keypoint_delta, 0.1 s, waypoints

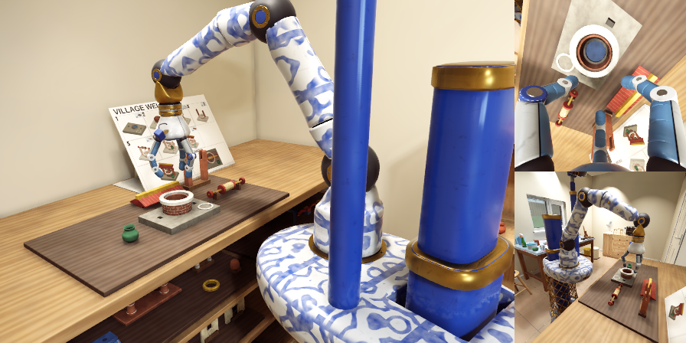R -226 303 999, 1 100 -1, -79 1 61, 71, tips 0 -45 147, 37 22 147, -38 22 146. Base. Camera 1287, -1 30 95, 100 3 0

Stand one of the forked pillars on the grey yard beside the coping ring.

R499491525491500510511499494t500508500i493496500m507496500 B500500500
